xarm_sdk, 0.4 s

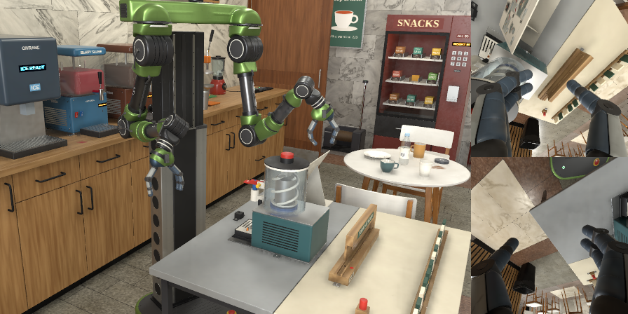R 269 -284 1031, 18 0 -98, 3 100 1, 100, tips 0 -59 145, 12 58 147, -12 58 146. L 448 352 1167, 10 5 -99, 60 79 10, 53, tips 0 36 145, 12 -34 146, -12 -34 146. Base. Camera 1638 -1032 1623, -75 59 -29, 61 79 3
right.set_servo_cartesian([268.6, -283.8, 1031.0, 179.6, 10.2, 178.2])
right.set_gripper_position(673)
right.move_thumb(0.0, -59.0, 145.5)
right.move_index(11.5, 58.1, 146.7)
right.move_middle(-11.5, 57.7, 146.4)
left.set_servo_cartesian([448.3, 352.0, 1167.1, 174.4, 2.8, 142.6])
left.set_gripper_position(360)
left.move_thumb(0.0, 36.3, 145.3)
left.move_index(11.5, -34.3, 146.3)
left.move_middle(-11.5, -34.0, 146.1)
base.move(0.0, 0.0, 0.0)

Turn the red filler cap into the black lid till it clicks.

finish()
